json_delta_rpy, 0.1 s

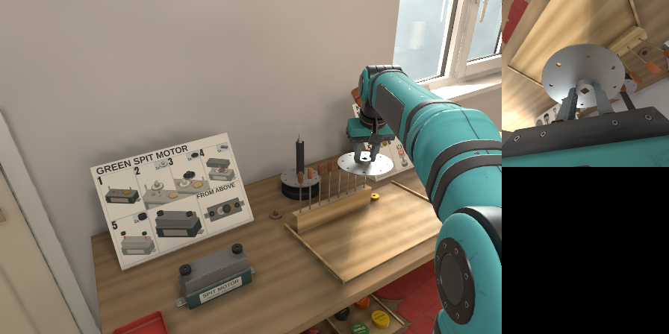R 546 -240 241, 28 -11 -95, 35 94 0, 31. Base. Camera -115 296 651, 85 -27 -46, -34 -94 -8

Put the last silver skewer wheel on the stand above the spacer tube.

{"arm": {"position": {"x": 22.6, "y": 0.3, "z": 3.0}, "rotation": {"roll": -0.2, "pitch": -0.1, "yaw": -0.4}, "grip": 0.19}}
